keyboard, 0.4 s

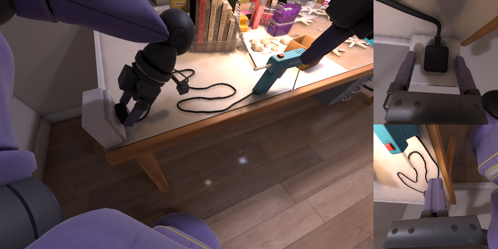R 203 130 226, -21 96 18, 20 23 -95, 0. L -129 240 205, -62 74 -26, 38 -1 -93, 58. Camera 290, 0 82 57, 100 0 0

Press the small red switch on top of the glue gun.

R> d1 w9 e8 j3 L> d6 r6 w2 z10
